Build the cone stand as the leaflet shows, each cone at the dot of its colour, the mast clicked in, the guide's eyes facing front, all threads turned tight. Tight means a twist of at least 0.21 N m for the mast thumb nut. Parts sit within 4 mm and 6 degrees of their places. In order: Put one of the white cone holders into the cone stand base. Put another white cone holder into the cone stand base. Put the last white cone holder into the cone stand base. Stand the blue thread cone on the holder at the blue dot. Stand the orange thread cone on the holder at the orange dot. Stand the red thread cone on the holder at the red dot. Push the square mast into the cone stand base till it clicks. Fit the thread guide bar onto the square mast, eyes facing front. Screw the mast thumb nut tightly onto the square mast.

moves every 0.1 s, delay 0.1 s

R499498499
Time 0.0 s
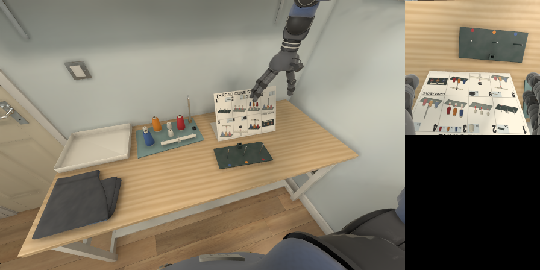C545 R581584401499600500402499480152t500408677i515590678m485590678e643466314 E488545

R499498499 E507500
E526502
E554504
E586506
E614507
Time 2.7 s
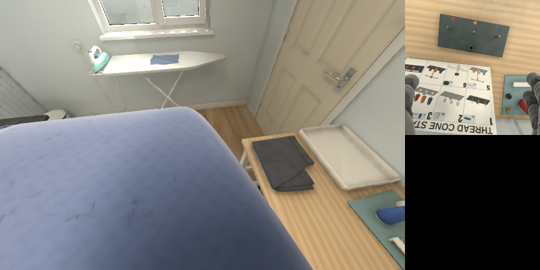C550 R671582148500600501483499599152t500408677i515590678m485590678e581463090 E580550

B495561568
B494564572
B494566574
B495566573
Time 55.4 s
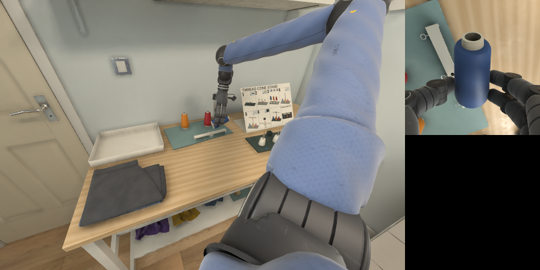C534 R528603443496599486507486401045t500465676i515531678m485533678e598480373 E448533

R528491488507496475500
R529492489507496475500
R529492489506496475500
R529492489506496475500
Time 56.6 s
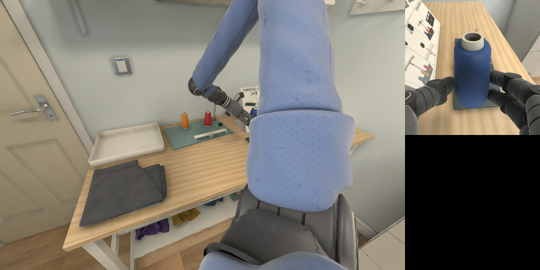C534 R574595430584553514516500401045t500465676i515531678m485533678e541458374 E448533

R537507487e511506505
R526512490
R512510495
R503503498
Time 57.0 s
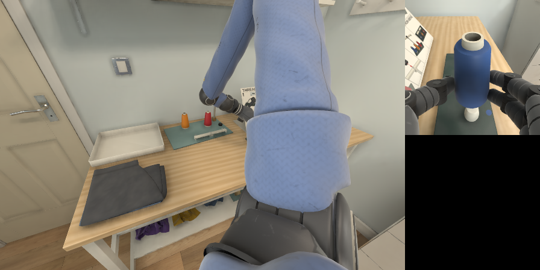C534 R587599426586549515516501401045t500465676i515531678m485533678e545459375 E448533

hold
hold
R501507497501499501500
R501516497502499502500
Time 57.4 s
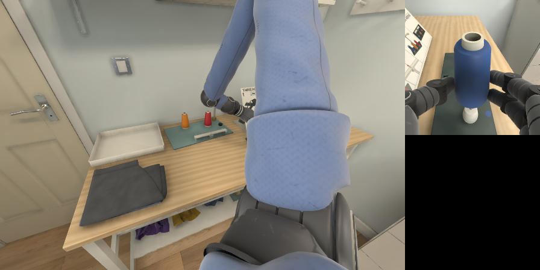C534 R588599426586549515517501401045t500465676i515531678m485533678e546460376 E448533

R501523497502499502500
R500526498502499502500
R500527498
R500527498
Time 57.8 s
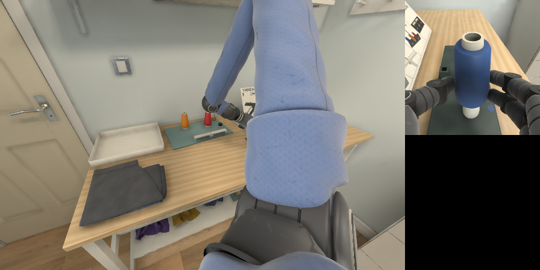C534 R588610425584551517518504402045t500465676i515531678m485533678e547467382 E448533

R500524498e495522518
R500520498
R500515498
R500510499
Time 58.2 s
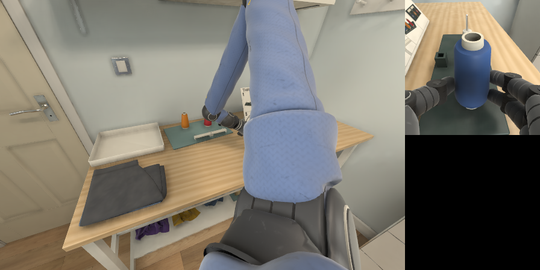C534 R588621425584551517518504402045t500465676i515531678m485533678e545475388 E448533

R500505499
hold
hold
hold
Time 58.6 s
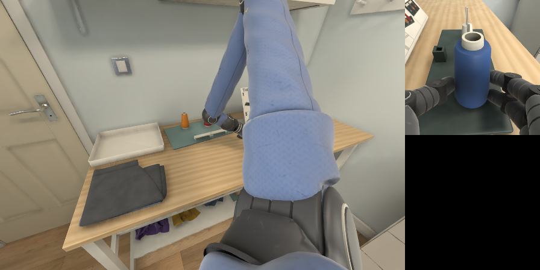C534 R588623425584551518518504402045t500465676i515531678m485533678e545476389 E448533

Rt500510498i500492498m500492498
R500497499t500499500i500499500m500499500
Rt500499500i500501500m500501500
Rt500498500i500503500m500503500
R500497498t500497500i500504500m500504500
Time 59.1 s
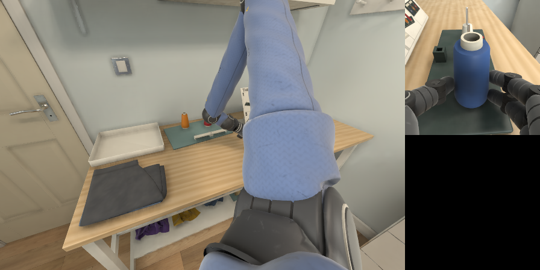C534 R588623425584551518518504402048t500462677i515532678m485534678e545476389 E448533

R500495498t500493500i500511500m500509500
R497488498t500492500
R491480498t500495500
R478475499500500501500
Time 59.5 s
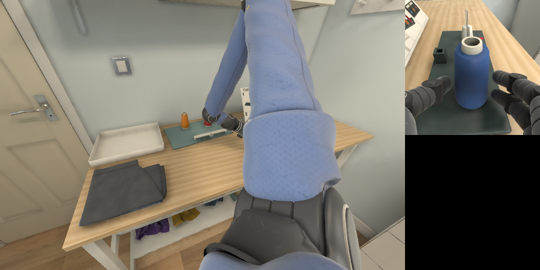C534 R587620424584551518518504402064t500455677i515542678m485542678e545472386 E448533

R466476503501500503500
R455479512501501507500e491486489
R446483521501503511500
R444486526501504514500
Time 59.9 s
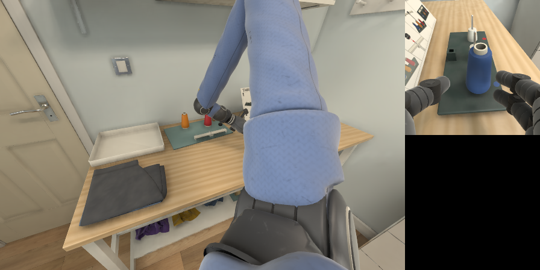C534 R571611428580557518517507402066t500455677i515543678m485543678e542465380 E448533

R443488529501504517500
R443488531501504519500
R443488530501505520500
R444489530500506521500e518505503
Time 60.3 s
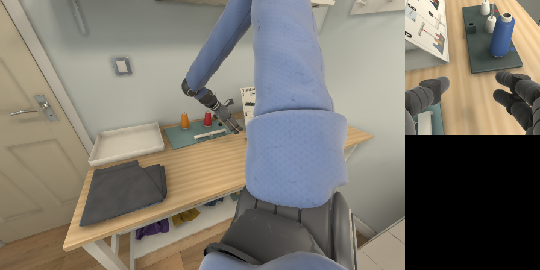C534 R545606441565575514508511401066t500455677i515543678m485543678e548463378 E448533

R443490531500506522500
R444490530500506522500
R443490530500506522500
R443491530499507522500
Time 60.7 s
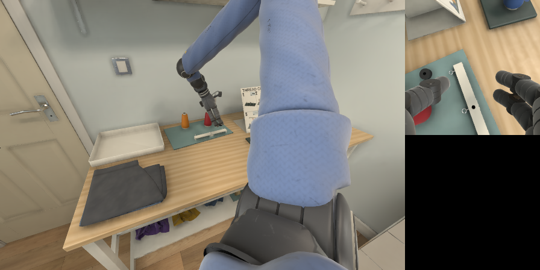C534 R520603454540591508495510401066t500455677i515543678m485543678e554467381 E448533

R444491529498507521500
R444492530498506519500
R443492530498505517500
R444492528499505514500
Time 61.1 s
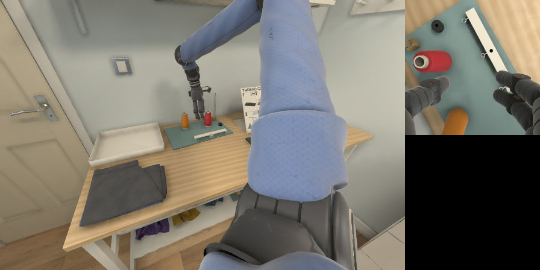C534 R494600467514599502484504401066t500455677i515543678m485543678e552475387 E448533

R448493526499504511500
R458495520500502508500
R472497513
R487497506
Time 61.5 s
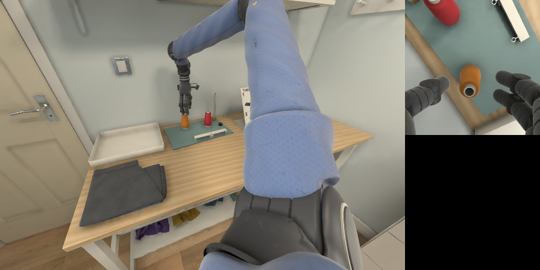C534 R474598476501600499479499402066t500455677i515543678m485543678e542479391 E448533

hold
R501499499
hold
hold
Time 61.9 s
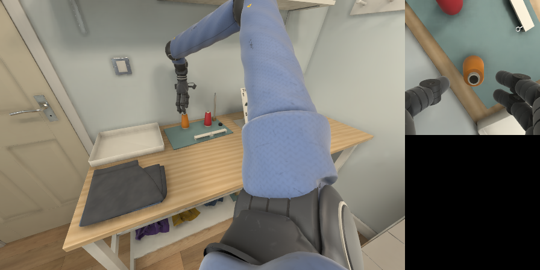C534 R472597478500600500479500402066t500455677i515543678m485543678e541480392 E448533

hold
R500505498t500505500i500495500m500495500
R500513498
R500522498t500505500i500495500m500495500
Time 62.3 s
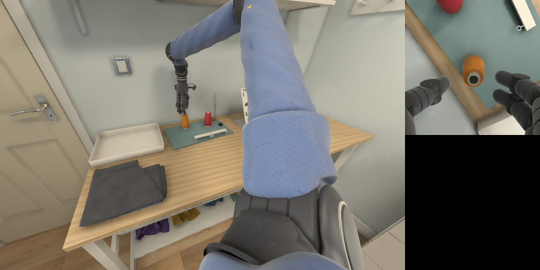C534 R472601478500600500479500402060t500458677i515540678m485540678e541481393 E448533

R499525498t500505500i500495500m500495500
R499521499t500505500i500495500m500495500
R500514498t500505500i500495500m500495500
R501505498t500505500i500495500m500495500
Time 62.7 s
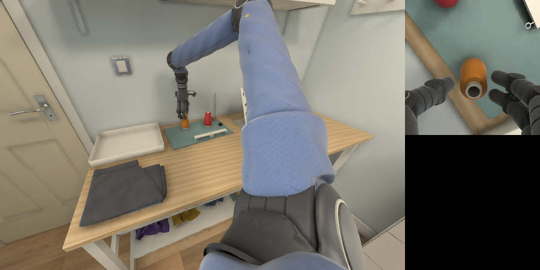C534 R472610477500600500479500402049t500463677i515535678m485535678e542485395 E448533

Rt500505500i500495500m500495500
Rt500505500i500495500m500495500
Rt500505500i500495500m500495500
Rt500505500i500495500m500495500
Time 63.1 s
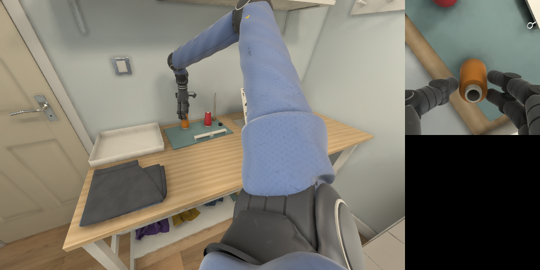C534 R472611477500600500479500402037t500469677i515529678m485529678e542486395 E448533

Rt500505500i500495500m500495500
Rt500500499i500495500m500500499
Rt500504499i500498499m500497499
Rt500510497i500494498m500493498
R500497499t500515496i500491497m500490498
R502489498t500511497i500493498m500492498
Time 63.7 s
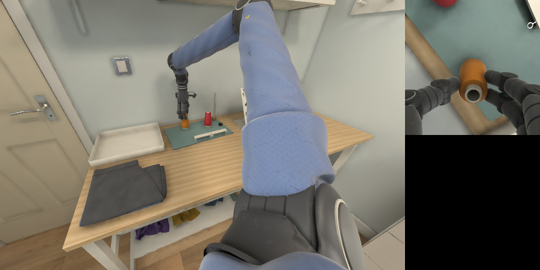C534 R472611477500600500479500402033t500472677i515526678m485527678e542486395 E448533

R506480497i500492498m500491498
R517475493
R531476489500501500500t500511496i500491497
R546479485500503500500t500513496i500490497m500490497
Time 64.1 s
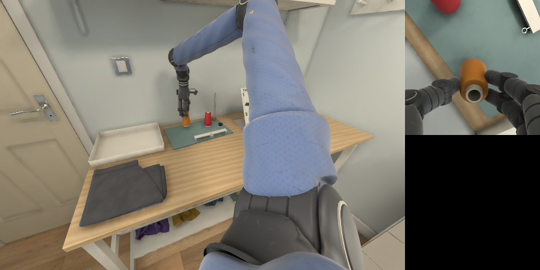C534 R477603476500600500479500402032t500472677i515526678m485527678e550481392 E448533

R555483482499504500500t500514496i500489497m500488497
R558487481499505500500t500515495m500488496
R556488482499505499500
R555489483499506499500
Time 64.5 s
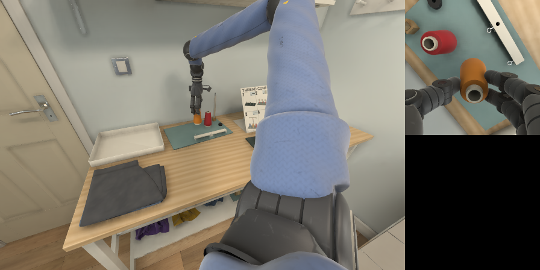C534 R500597469499600500473500404032t500473676i515526678m485527678e574479385 E448533

R553490483500507499500e538498482
R555491483500507499500e528485475
R555489482499507499500e526484474
R555487482499507499500
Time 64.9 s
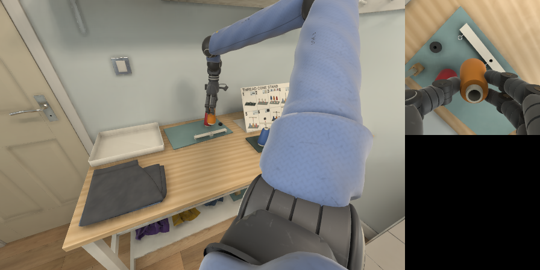C534 R523593462499600501464500407031t500473676i515526678m485527678e591474373 E448533

R556490483499508499500
R558491483500508499500
R559490483500508499500
R560489482499509499500
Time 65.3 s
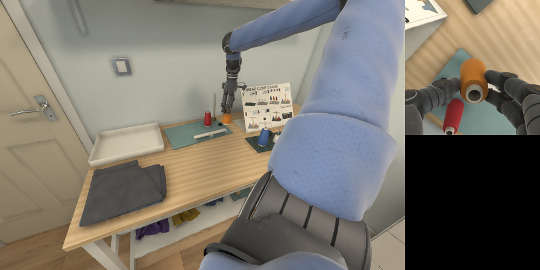C534 R548590456498600501453500412031t500473676i515526678m485527678e608474361 E448533

R561488481499509499500
R562488481500508499500
R562489482500508499500e520494471
R562489481499508499500
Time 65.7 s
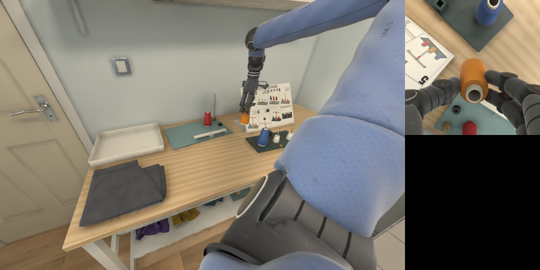C534 R574586448498600501442500418031t500473676i515526678m485527678e621472346 E448533

R561490480499507499500
R561493479500506499500
R557498477500505499500
R550502477500503499500
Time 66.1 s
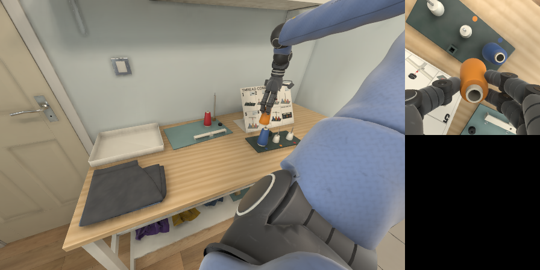C533 R600583440498600500434499424031t500473676i515526678m485527678e629470331 E448533

R537506481
R523507487
R510504494
R502500498
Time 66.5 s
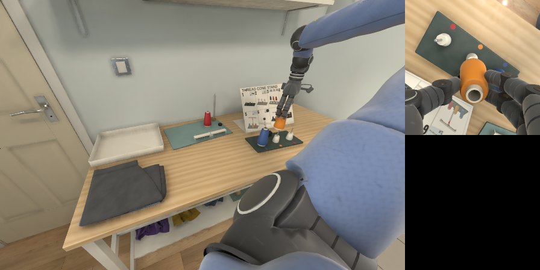C533 R614586434499600501433499426031t500473676i515526678m485527678e633471325 E448533

hold
hold
hold
hold
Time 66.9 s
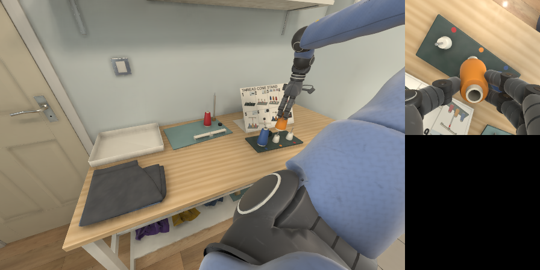C533 R615587433499600500433500426031t500473676i515526678m485527678e633471325 E448533

hold
R498498500
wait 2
R500500499
R500507499
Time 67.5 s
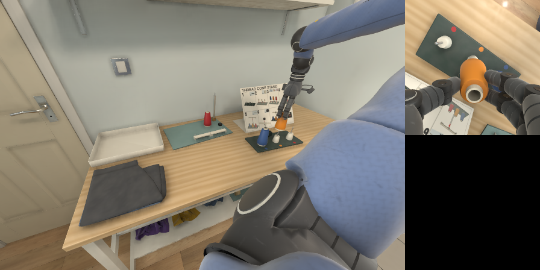C533 R614587434499600500433500426031t500473676i515526678m485527678e632471326 E448533

R500516499499500500500
R500527499
R499535499
R499534499
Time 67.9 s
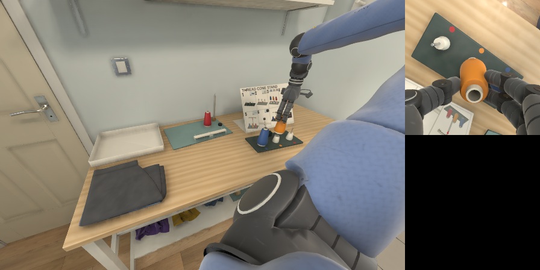C533 R615596434499600499433499426031t500473676i515526678m485527678e635476329 E448533

R500529499
R499520499
R499512499t500514495i500488496
hold
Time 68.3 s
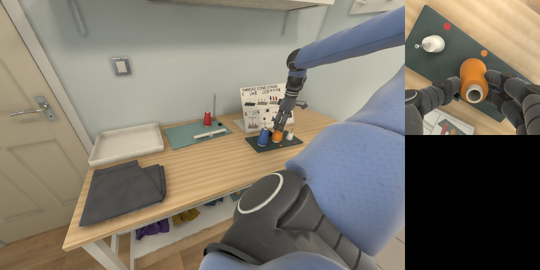C534 R614608434499600499433499426031t500473676i515526678m485527678e637481332 E448533

hold
R499499499
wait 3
R500498499t500507498i500494499m500494499
Rt500499500i500499500m500499500
R500497499t500499500i500502500m500502500
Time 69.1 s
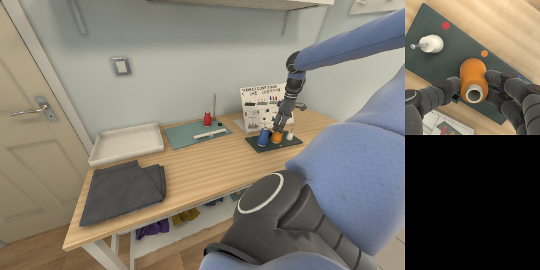C533 R615609434499600499433499426033t500471676i515526678m485527678e637481332 E448533

Rt500498500i500503500m500503500
R499497499t500497500i500504500m500504500
R499495499t500492500i500508500m500508500
R497487501t500490500i500510500m500509500
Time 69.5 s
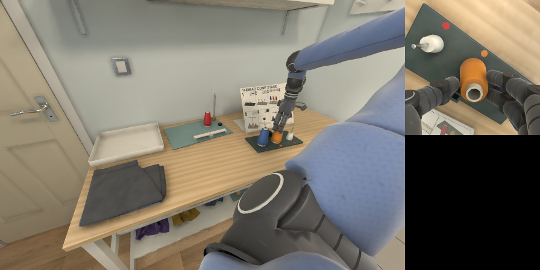C533 R614608434499600499433499426042t500467677i515531678m485532678e637481332 E448533

R493479503
R482476509500501499500i500505500m500504500
R470478515500502499500
R456484523500503500500
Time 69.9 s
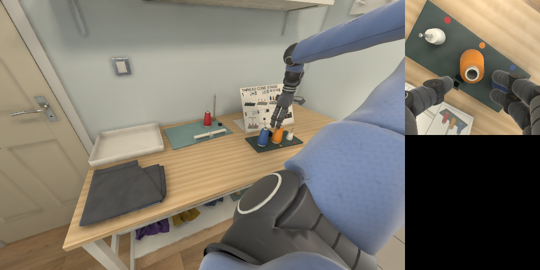C533 R607599438500600500432500427057t500460677i515539678m485539678e633478335 E448533

R447490528500504500500
R442495530500506500500
R439497530500507500500
R439498529500507500500
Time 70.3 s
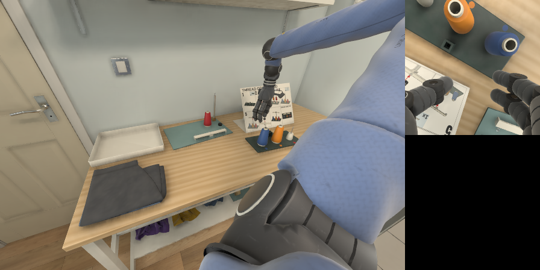C534 R583597450500600499426500433057t500459677i515539678m485539678e624481351 E448533

R441499527501507500500
R446499525501507500500
R452499522501506501500e476518536
R456499520501505501500e478519532
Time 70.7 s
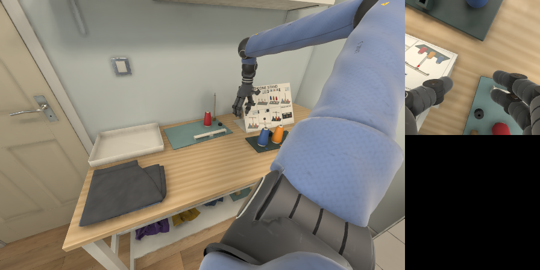C534 R560597461501600499420500440057t500459677i515539678m485539678e613486367 E448533

R459498519501505501500
R460498519501505500500
R460498518501505500500
R460499518501504501500
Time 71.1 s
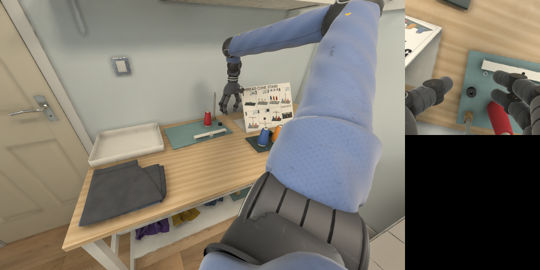C534 R542597470501600499415501447057t500459677i515539678m485539678e599488379 E448533

R461499518501504501500
R462499518501504501500e458495519
R459498519501504501500e448484514
R458498520501503501500e445486514
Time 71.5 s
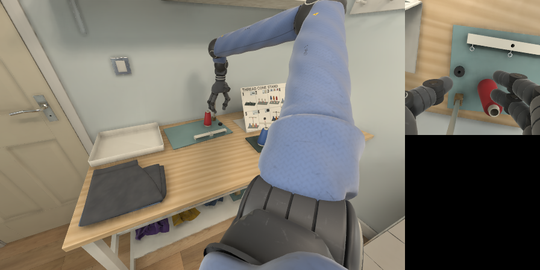C534 R524598479501600499412500452057t500459677i515539678m485539678e580484386 E448533

R463498517e457497514
R471498513e470505513
R484498508
hold
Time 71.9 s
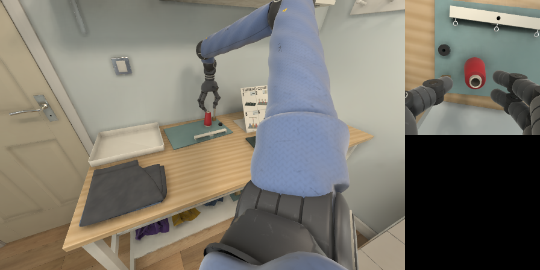C534 R512598485501600499412500453057t500459677i515539678m485539678e566483390 E448533

hold
R500497498
hold
hold
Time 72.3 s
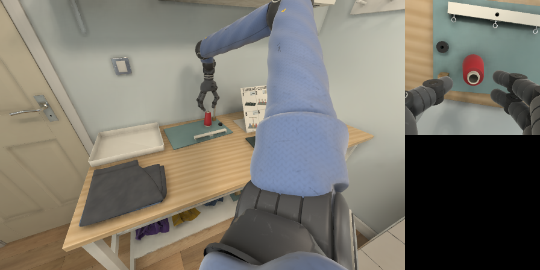C534 R512598485500600500412500453057t500459677i515539678m485539678e567483390 E448533

hold
R502498498
hold
hold
hold
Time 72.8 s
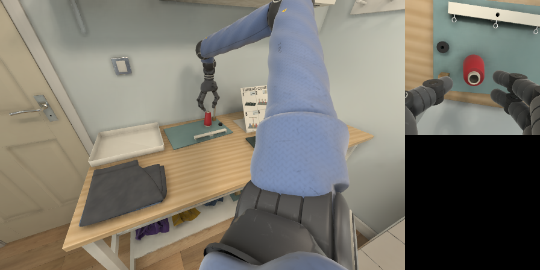C534 R512598485500600500412500453057t500459677i515539678m485539678e567483389 E448533

R500505498500501500500t500505500i500495500m500495500
R500513498
R500521498t500505500i500494500m500495500
R500524498t500505500i500494500m500495500
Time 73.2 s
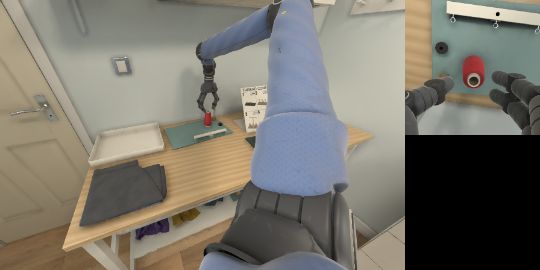C534 R512602485500600500411500454049t500463677i515535678m485535678e568486391 E448533

R500521498t500505500i500494500m500495500
R500514498t500505500i500494500m500495500
Rt500505500i500494500m500495500
R501499498t500505500i500494500m500495500
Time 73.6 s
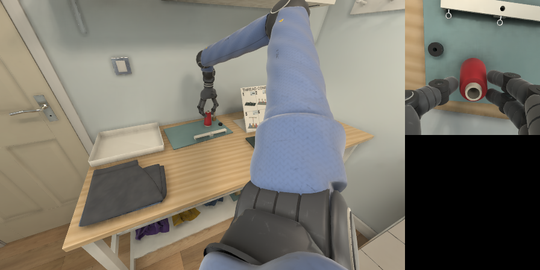C534 R512611485500600499411500454038t500469677i515529678m485530678e569489393 E448533

Rt500500499i500499500m500495500
Rt500503499i500497499m500498499
Rt500509497i500493497m500494498
R500497499t500515496i500489497m500491497
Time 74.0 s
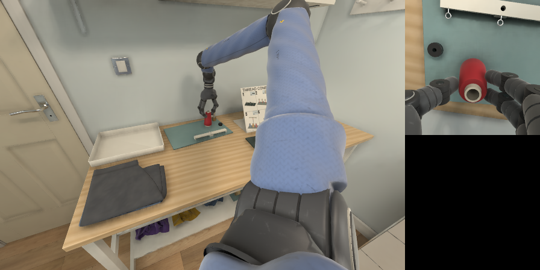C534 R512611485500600500411500454036t500469677i515527678m485527678e569489393 E448533

R502489498t500512497i500492498m500493498
R506479496
R516474491
R528474485t500511497i500491498m500492498
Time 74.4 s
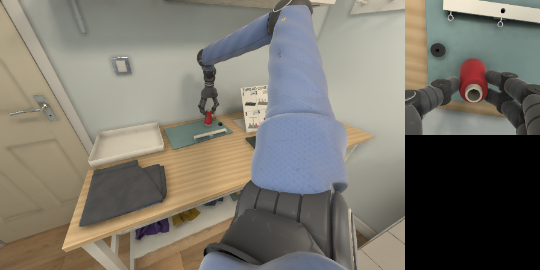C534 R514605484500600500411500454033t500471676i515527678m485527678e573486390 E448533

R538478481t500512496i500489497m500491497
R543481479t500514496m500490497e530489481
R545484478t500515495i500488496m500489497e529489479
R545484478e531493479
